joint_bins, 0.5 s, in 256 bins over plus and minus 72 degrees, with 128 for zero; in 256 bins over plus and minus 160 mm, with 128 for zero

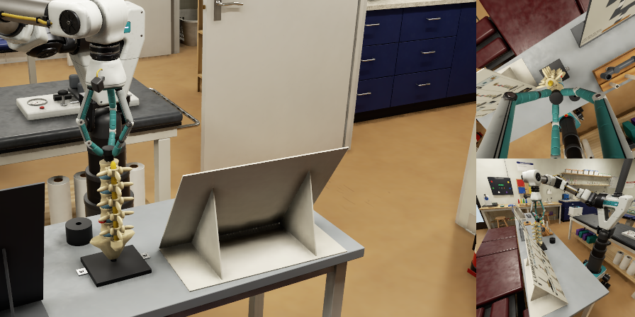R joints 130 48 -123 79 -67 90 3, 587 -298 293, 0 0 -100, -94 -35 0, 23, tips 0 -16 199, 16 9 199, -17 10 199. Torso joints 316. Base. Camera 1762 -909 849, -71 58 -40, 62 78 4

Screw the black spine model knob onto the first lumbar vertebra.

129 128 127 129 128 128 228 12 128 125 129 131 130 130 124 131 130 128 128 128 128
